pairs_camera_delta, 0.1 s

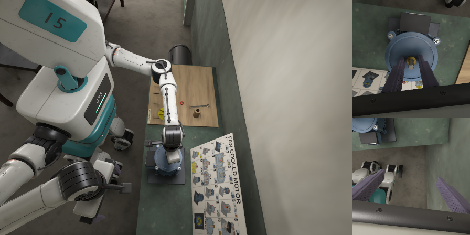R -219 246 598, -9 46 88, -22 85 -47, 128. L -34 180 853, -8 46 88, -26 -87 43, 33. Base. Camera 1019, 9 -46 -88

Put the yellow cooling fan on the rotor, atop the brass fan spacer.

R: position x=+0 y=+0 z=+0 | L: position x=+2 y=-8 z=-15 | base forward=+0 left=+0 turn_left=+0.0
